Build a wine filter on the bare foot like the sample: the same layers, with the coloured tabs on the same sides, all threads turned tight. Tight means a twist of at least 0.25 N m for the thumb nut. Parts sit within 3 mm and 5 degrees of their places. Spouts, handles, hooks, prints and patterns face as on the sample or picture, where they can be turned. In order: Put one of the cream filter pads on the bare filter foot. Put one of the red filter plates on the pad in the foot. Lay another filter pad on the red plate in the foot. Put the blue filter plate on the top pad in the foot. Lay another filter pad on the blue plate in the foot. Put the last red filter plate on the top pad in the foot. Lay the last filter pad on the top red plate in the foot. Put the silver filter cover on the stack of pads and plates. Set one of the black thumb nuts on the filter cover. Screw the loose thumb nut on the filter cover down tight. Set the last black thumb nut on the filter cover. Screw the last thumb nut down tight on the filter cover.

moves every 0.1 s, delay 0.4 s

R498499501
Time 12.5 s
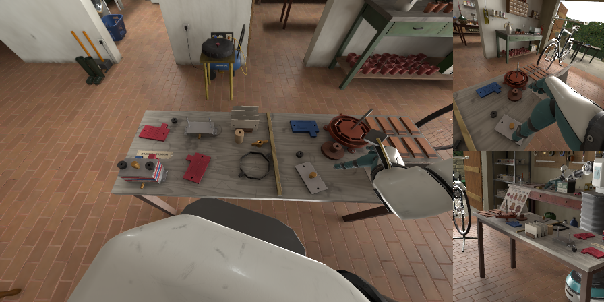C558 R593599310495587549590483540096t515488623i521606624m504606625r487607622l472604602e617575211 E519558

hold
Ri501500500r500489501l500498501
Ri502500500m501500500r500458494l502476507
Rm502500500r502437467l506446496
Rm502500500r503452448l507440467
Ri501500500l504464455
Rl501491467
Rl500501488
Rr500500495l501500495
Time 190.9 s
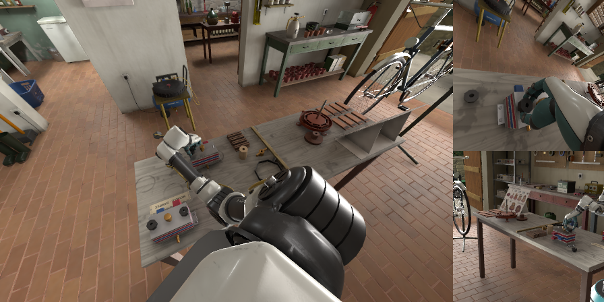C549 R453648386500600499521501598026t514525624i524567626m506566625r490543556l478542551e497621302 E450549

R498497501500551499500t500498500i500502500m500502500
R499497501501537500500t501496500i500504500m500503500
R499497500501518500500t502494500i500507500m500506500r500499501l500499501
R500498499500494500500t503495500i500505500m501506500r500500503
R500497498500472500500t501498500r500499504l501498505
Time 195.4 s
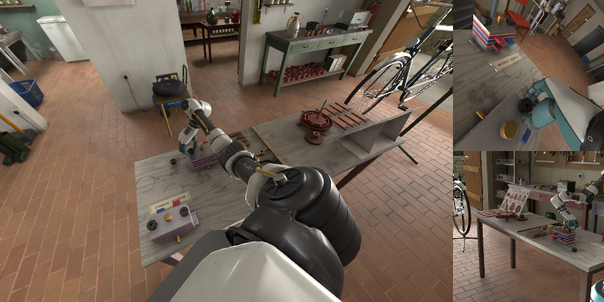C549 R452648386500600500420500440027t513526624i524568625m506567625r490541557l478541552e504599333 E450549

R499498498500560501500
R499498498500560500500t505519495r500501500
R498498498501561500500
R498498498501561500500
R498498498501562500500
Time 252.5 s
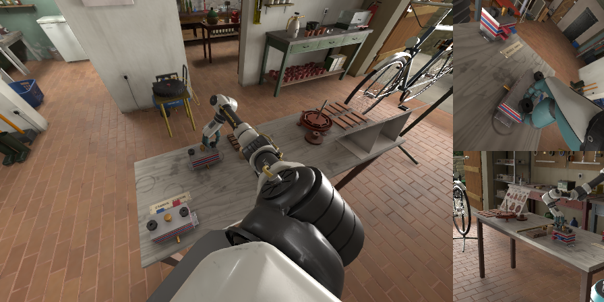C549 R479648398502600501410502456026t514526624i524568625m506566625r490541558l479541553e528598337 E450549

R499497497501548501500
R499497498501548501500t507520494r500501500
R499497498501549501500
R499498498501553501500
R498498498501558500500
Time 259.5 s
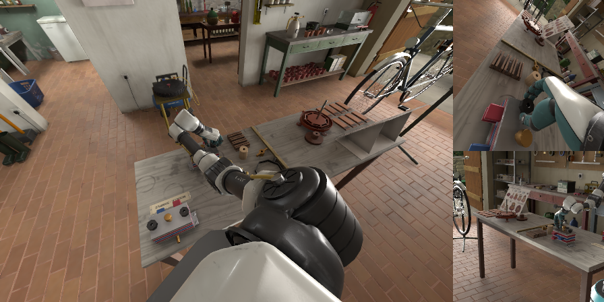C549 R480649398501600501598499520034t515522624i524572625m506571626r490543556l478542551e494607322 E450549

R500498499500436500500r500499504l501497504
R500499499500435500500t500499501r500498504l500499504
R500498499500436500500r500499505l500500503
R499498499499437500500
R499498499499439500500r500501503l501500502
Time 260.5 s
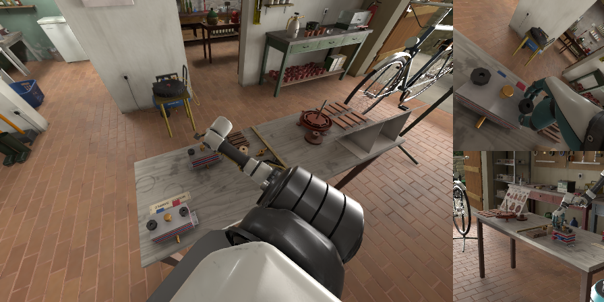C549 R479649398502600501449500586039t515520625i524573625m506574626r490540565l478540558e545613318 E450549

R500498500498452500500
R499498500499451500500
R499498499500450500500t500506500i500495500m500494500
R499497499500453500500
R499497499500457500500t500506500i500495500m500494500
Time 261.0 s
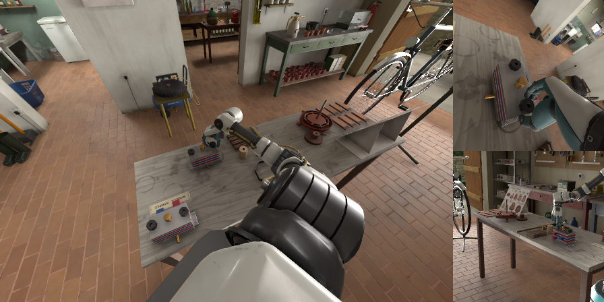C549 R479649397502600501403502524039t515520625i524573625m506574626r490540566l478539559e549602328 E450549

R500498498499461499500t500502500i500499500
R500498497499472499500t500507498i499496499m500497498r500500499
R500498496500486499500t500515496i498492498m500494497r500500497l501501498
R501498497t500521493i498489497m500492496
Rt500520494r500500497l501501497
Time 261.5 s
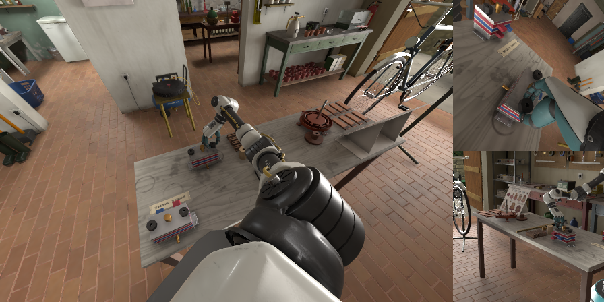C549 R479649398501600501413501450030t515524625i524570626m506569626r490540566l478539559e525597338 E450549

Rt501520494i499489497m500491497r500500497
R500497498501507499500t502517496i499490498m500492498r500500497l500500498
R500498498501520500500t502514497i499492499m500494498r500500497l500500498
R501498498501533500500t502516495i499492498m500493497l500500498
R501498498501541500500t503519495i499490498m499492497r500501497l500501498
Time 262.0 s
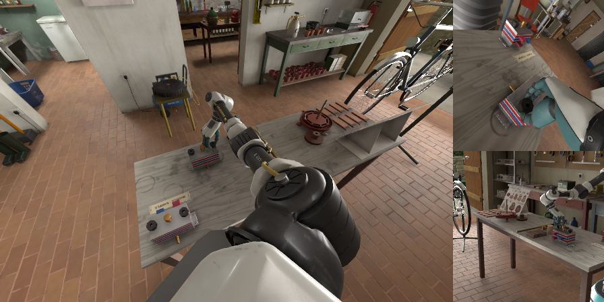C549 R479649397500600501429501430027t515526624i523569625m506567625r490540563l479540557e514591341 E450549

R501498498500546500500t503521494i499490497m499491496l500501498
R501498498501549501500r500501498l500501498
R500498498501550501500t504520494m500491497r500501498l500501498
R500498498501549501500t505520494
R499497498501548501500
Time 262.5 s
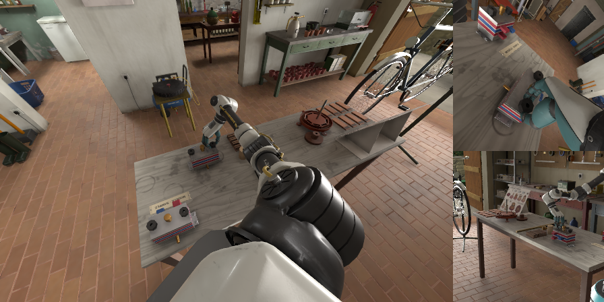C549 R479649398501600501409502459027t513526624i524568625m506567625r490540559l478540554e529598336 E450549

R499497498501548501500r499502500
R499498498501548501500
R499498498501550500500
R499498499501555500500t507520494
R499498499501560500500
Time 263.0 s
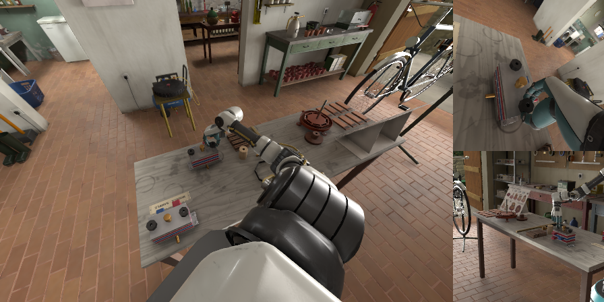C549 R479649397501600500406501535027t513526624i524568625m506567625r490542556l478542551e550602327 E450549

R499498499502563500500
R498498499501565500500
R498498499501566499500
R498498500501565499500
R498498500501565499500
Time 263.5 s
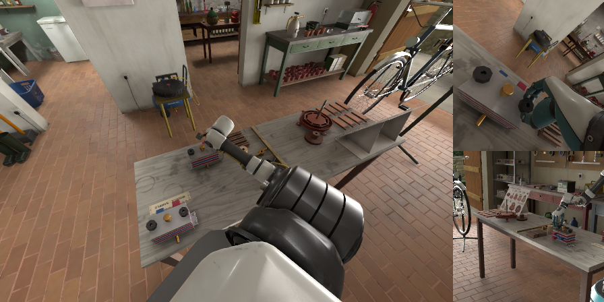C549 R479649397500600500454500589027t513526624i524568625m506567625r490543556l478542551e542615316 E450549

R498497500501565500500t504513497i499493499m500494498
R498497500500565500500t501503500i500498500m500499500
R499497500500558499500t500499500i500502500m500502500
R499497500500535499500t501497500i500504500m500503500
R499497499500507499500t502495500i500506500m500505500r500499501l500500501
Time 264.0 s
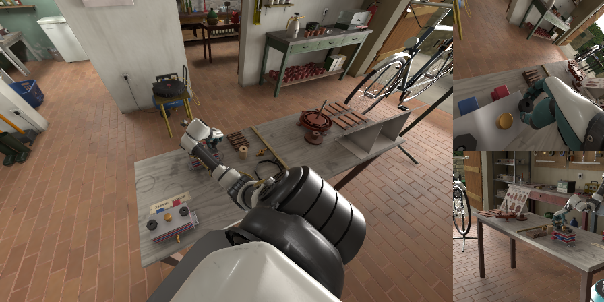C549 R480649398500600501561499579027t514526624i524568625m506567625r490543556l478542551e511619313 E450549

R500498498500476499500t502495500i500503500m500505500r500498503l500498504
R501498498500454499500t501497500m500504500r501497504l500499503
R501498498500441499500r500499506l501499505
R501497499500436499500m500500499r500499504
R500498499500435499500m500499500r500500504l500500503
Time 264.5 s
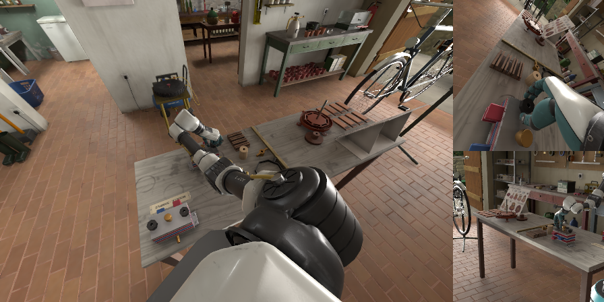C549 R480649398500600501598499521035t514522624i524573626m506571626r490543556l478542551e495607322 E450549

R500498499500435499500m500499500l500500502
R500498499499436500500r500500502
R500498499499436500500
R500498498499438500500r500500501l501499501
R499498498499440500500
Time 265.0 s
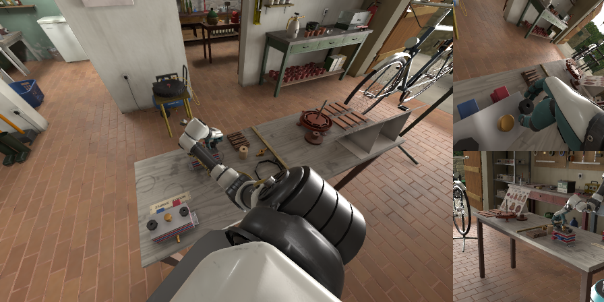C549 R480649398501600501546499589040t515519624i524574625m506575625r490540564l478540557e515620312 E450549

R499498499499445500500
R499498500499449501500
R500498500499452501500
R500498501499453500500
R500498501499454500500
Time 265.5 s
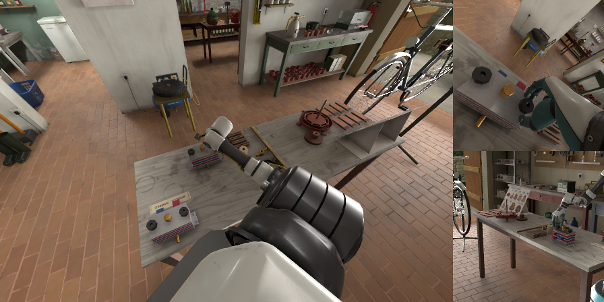C549 R479649397502600501448500585040t515519624i524574625m506574625r490540566l479539559e545613318 E450549

R500498501499452500500
R500497500499450500500
R499497499500450500500t500505500i499495500m500495500
R499497498500453500500
R499498498500457499500t500505500i500495500m500495500
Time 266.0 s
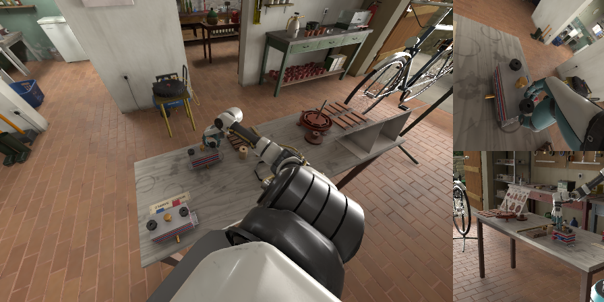C549 R479649398502600501403501523040t515519624i524574625m506574625r490540566l479539560e548602328 E450549

R500498498499461499500t500504500i500499500m500495500
R500498497499474499500t500502499i500497499m500499499
Rt500509498i499493498m500497498r500500498l500500498
R501498497501497499500t500517495i499490497m500495497r500500497
R501498497t500520495i499489498m500493497r500500497l501500497
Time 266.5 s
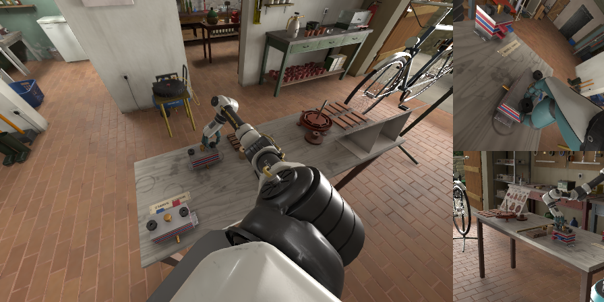C549 R479649398500600502414501449031t515524624i524571626m506569625r490540566l479539560e525596338 E450549

Rt500518495r500500497
Rt501518495r500500497l501501498
R501498498501508499500r500500497l500500498
R501498498501522500500r500500497l500500498
R501499498501534500500
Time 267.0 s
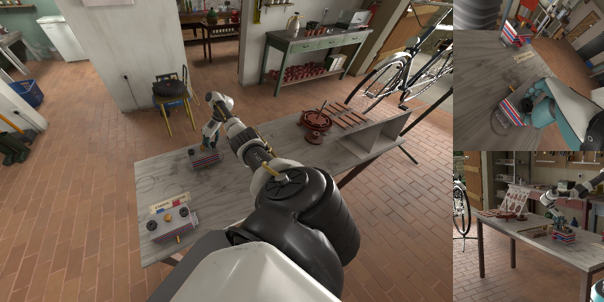C549 R479649398500600500428500430028t516526624i524569625m506567625r490540564l479539558e514591341 E450549

R501499498501542500500t504518495i498490497r500501497l500501498
R500498498501546500500
R500498498501549500500
R500498498501550501500t505518495m500492497r499501499l500501499
R500498498501550501500
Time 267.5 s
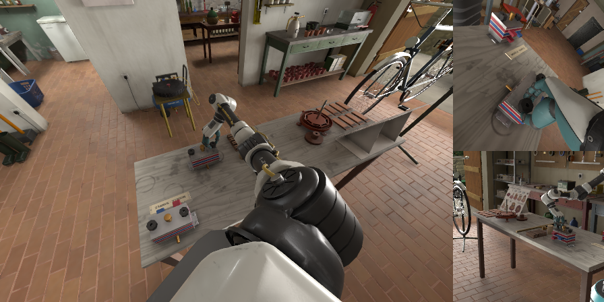C549 R479649398500600501418501443027t513526624i524569626m506567625r490540559l479539554e525596338 E450549

R499498498501549501500
R499498498501548501500t506518495r500502499l500501499
R499498498501548501500
R499498498501550501500
R498498498501555500500
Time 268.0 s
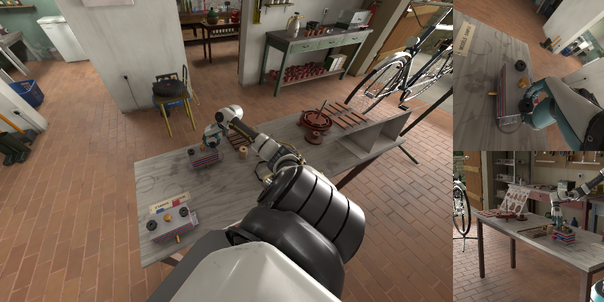C549 R479649398501600501402501521027t513526624i524569625m506567625r490541557l478541552e548601329 E450549

R498498498501559500500
R498498499501562500500
R498498499501564500500
R498498499501565500500
R498498499501565500500
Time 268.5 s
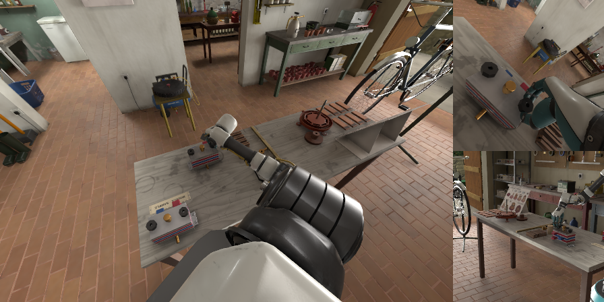C549 R479649397501600500448500585027t514526624i524569625m506567625r490543556l478542551e546612318 E450549

R498498500501565499500
R498498500501565499500t503511498i499494499m500495499
R498498500501564499500t501502500i500499500m500499500
R498498500501556499500t500498500i500502500m500502500
R499498500500533499500t501497500i500504500m500504500
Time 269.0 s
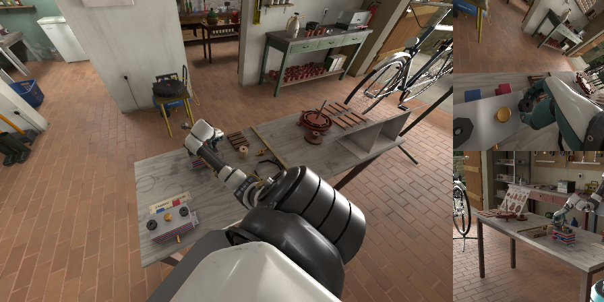C549 R480649398499600500545500589027t514526624i524569625m506567625r490543556l478542551e516620312 E450549

R500498499500504499500t502496500i500504500
R500498498500473500500t501497500i500502500
R501497498500451500500m500501500
R501497498500440499500
R501497499500437499500m500501500r500498502l500499502
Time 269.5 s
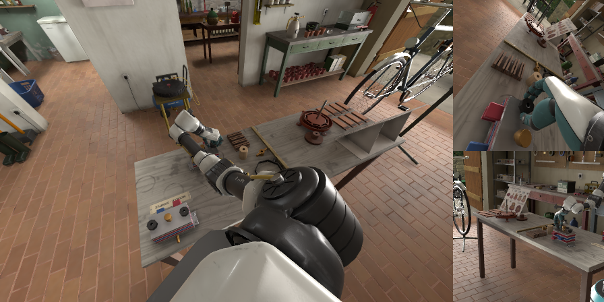C549 R480649398501600501597499523031t513524624i524570625m506570625r490543556l478542551e494607322 E450549

R500498499500436499500t500499500r500497504l500499503
R500498499500436499500m501501500r500498507l501498505
R500498499499436500500l501499503
R500498499499436500500r500500504l501498503
R499498499499437500500l501499503
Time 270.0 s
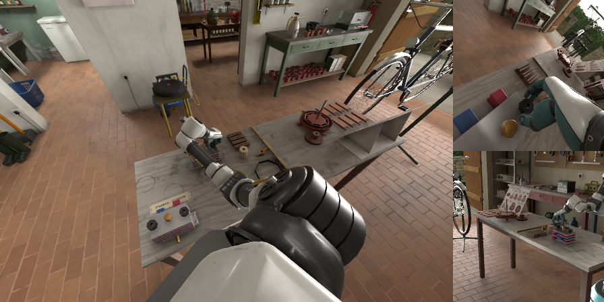C549 R480649398501600501562499579037t515521624i524573625m506572625r490543556l478542551e510619313 E450549

R499498498500440500500i500501500r500500502
R499498499499445500500r500500502l500500502
R500498500499450501500
R500498501499452500500
R500498501499454500500
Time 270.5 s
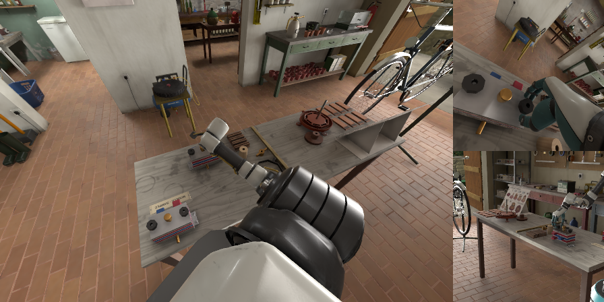C549 R479649398502600501463500593038t514520624i524573625m507573625r490540564l479539557e541616316 E450549

R500497501499453500500
R500498500499451500500
R500497500499450500500
R499498499499450500500t501504500i500495500m500495500
R499498498499454500500
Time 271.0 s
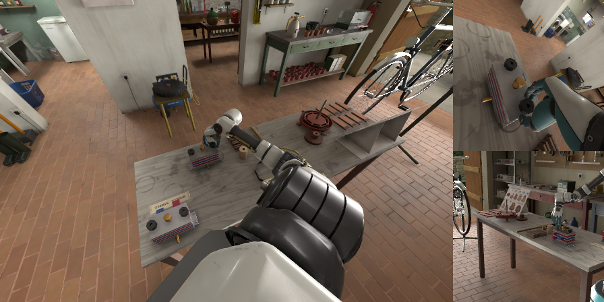C549 R479649397502600502409501542039t514520624i524574625m507573625r490540566l479539559e550603327 E450549

R499498498500457499500t500504500i500495500m500495500
R500498498500462499500t500503500i500499500m500499500
R500498496500475499500t500499500i500498500
Rt499507499i499494499m500497499r500500499l500500499
R501498496t500515497i499491498m500494498r500500497l501500497
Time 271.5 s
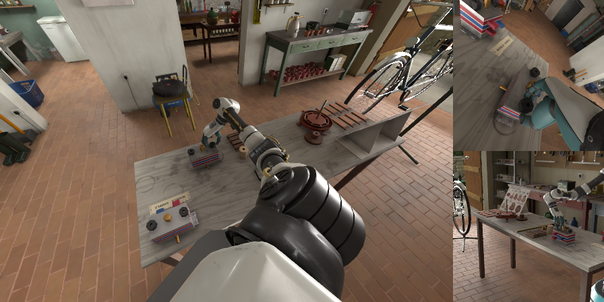C549 R479649398501600501409501459033t515523624i524571625m507570625r490540566l479539559e529598337 E450549

R501498497t501520495i499490498m500492497
Rr500500497l501501497
R501498498501510499500t503529490i498486496m499487494r500500497
R501499498501524500500t503533487i498484495m499484493r500500497l500500498
R501499498501535500500t504536485i497481494m499482492r500500497l500500498
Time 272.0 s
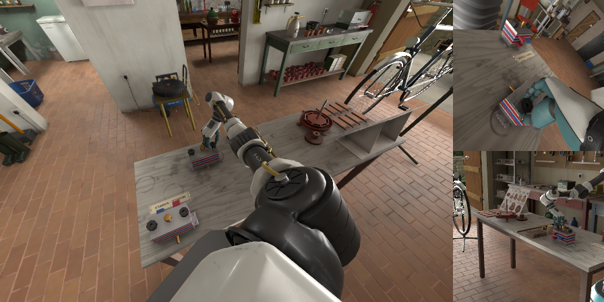C549 R479649397500600501429501430029t515524624i524569625m506567625r490540565l479539558e514591341 E450549

R501499498501542500500l500500498
R500498498501547500500m500481492r500501497l500501498
R500498498501550500500l500501498
R500498498501550501500
R500498498501549501500r500501499l500501499
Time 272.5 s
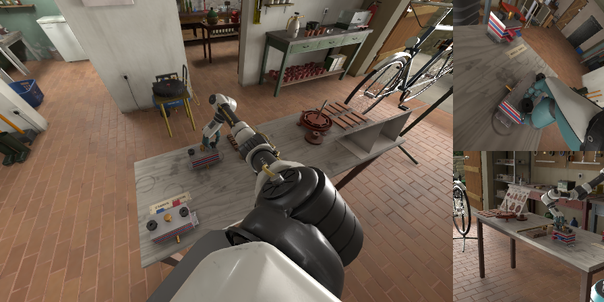C549 R479649398501600501414501449026t515526624i524567625m506567625r490540560l479540554e525596338 E450549

R499498498501548501500
R499498498501548501500
R499498498501547501500t506536486r499501499
R499498498501550501500
R499498498501555500500
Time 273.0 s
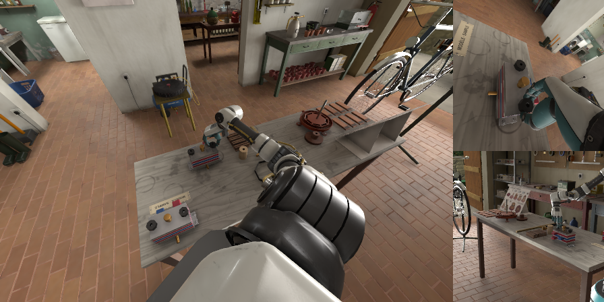C549 R479649398501600501403501523026t514526624i524567625m507567625r490541557l478541551e548601328 E450549

R498498499501561500500
R498498499502564500500
R498498499502565500500
R498499499501565500500
R498498500501564500500
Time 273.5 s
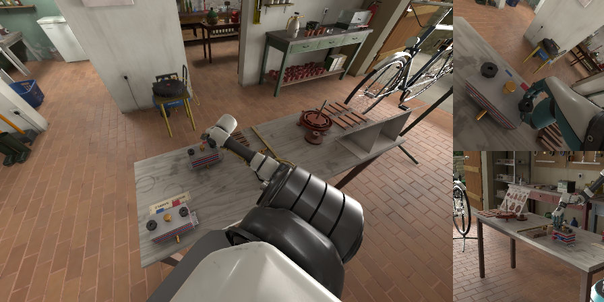C549 R479649397501600500449500586026t514526624i524568626m507567625r490542556l478541551e546612318 E450549

R499498500501565500500
R498498500501565499500t503521494i499490497m499489496
R499498500501565499500t501502500i500499500m500499500
R499498499501554499500t501498500i500502500m500502500
R499498499501530499500t501496500i499504500m500503500
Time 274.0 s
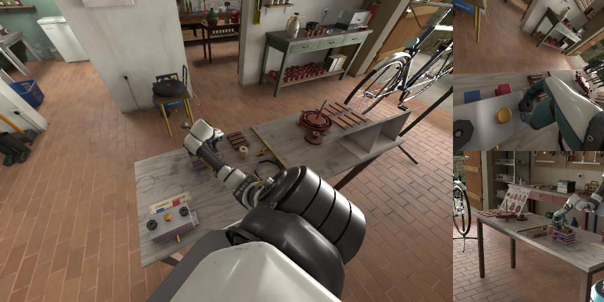C549 R480649398500600500547500588026t514526624i524567625m507567625r490542556l478541551e515620313 E450549

R499498499500500499500t502493500i499508500m500507500r500499502l500499501
R500498499500471500500t501495500i499507500m500506500r500499504l500499503
R501498498500450500500t501498500i500502500m500504499
R502498498500440499500m500500499r500499506l501499506
R501497498500436499500t500501500i500498500
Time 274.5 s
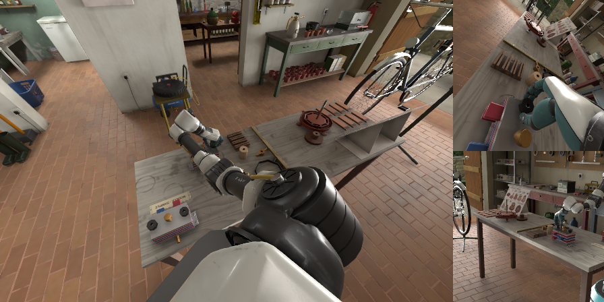C549 R480649398501600501598499520032t514523624i524570626m507570626r490542556l478541551e494607322 E450549

R500498499500436499500m500499500r500499505l501499504
R500498499500436500500m500499500r500500502
R500498499500436500500r500500501
R500498499500436500500r500500501
R499498499499437500500
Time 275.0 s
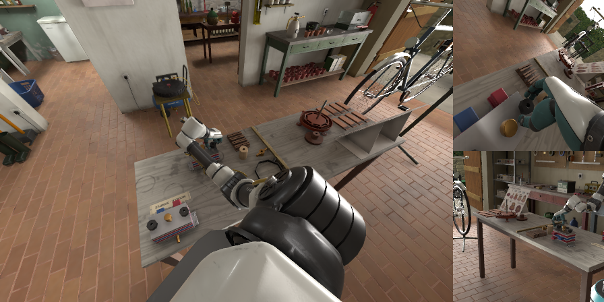C549 R480649398501600501560499580041t515519624i524574626m507575625r490540563l478540557e510619313 E450549

R499498499499440500500
R499497499499445500500
R500498500499450500500
R501498500499452500500
R501498501499453500500
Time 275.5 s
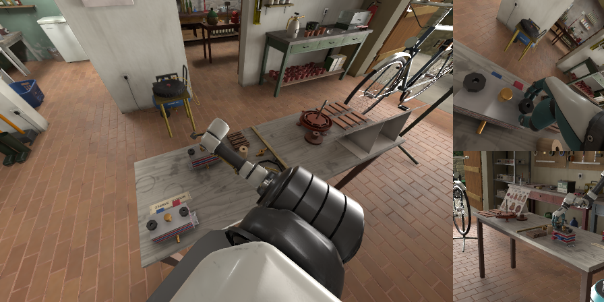C549 R479649398502600501462500592040t515519624i523574626m507574625r490540566l479539559e541616316 E450549

R500498501499453500500
R500498501499451500500
R499498500499450500500
R499497499499451500500t500505500i500494500m500495500
R498498498499455500500
